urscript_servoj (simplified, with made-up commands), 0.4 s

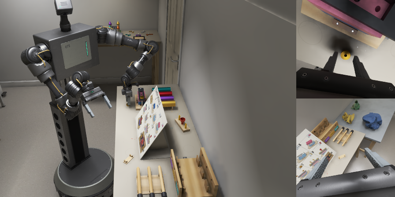R joints 26 -10 2 131 -34 -112 -150, 556 -200 1197, 73 -6 -68, -8 -100 0, 106. L joints 70 45 -123 128 -58 -39 41, 280 294 896, 0 0 -100, 83 -56 0, 45. Torso joints 911. Base. Camera 1453 -922 1968, -53 66 -53, 78 63 0
right: servoj([0.4488, -0.1802, 0.0280, 2.2909, -0.5962, -1.9617, -2.6201])
right: rq_move(9)
left: servoj([1.2149, 0.7841, -2.1473, 2.2318, -1.0093, -0.6860, 0.7211])
left: rq_move(151)
set_torso([0.911])
set_base([0.000, 0.000, 0.0000])

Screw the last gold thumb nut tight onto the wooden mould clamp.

left: servoj([1.1618, 0.7845, -2.1405, 2.1706, -0.9553, -0.7011, 0.5950])
set_base([0.000, 0.000, 0.0003])
